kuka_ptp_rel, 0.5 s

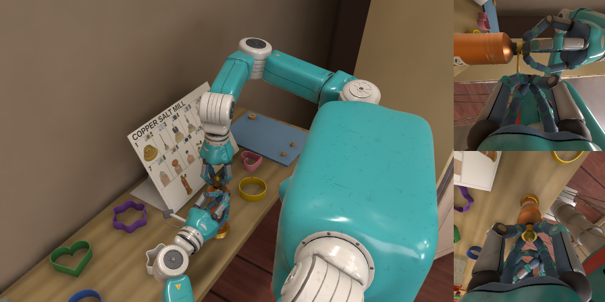R joints 92 38 -71 116 -83 90 124, 339 -63 1024, 0 0 -100, -90 45 0, 20, tips 0 -16 123, 16 0 123, 0 17 123, -17 0 123. L joints 20 30 -35 117 -64 48 -22, 302 -5 1020, -17 -98 9, 70 -5 71, 6, tips 0 10 123, 10 0 124, 0 -10 123, -9 0 123. Torso joints 460. Base. Camera 56 627 1697, 28 -74 -62, -93 -36 1

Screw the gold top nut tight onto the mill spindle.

R: PTP_REL {A1 2.20, A2 1.15, A3 -2.44, A4 0.46, A5 1.16, A6 -2.66, A7 42.95}
R: GRIP(4.8)
L: PTP_REL {A1 0.05, A2 0.03, A3 0.01, A4 0.07, A5 -0.02, A6 -0.04, A7 0.09}
L: GRIP(6.5)
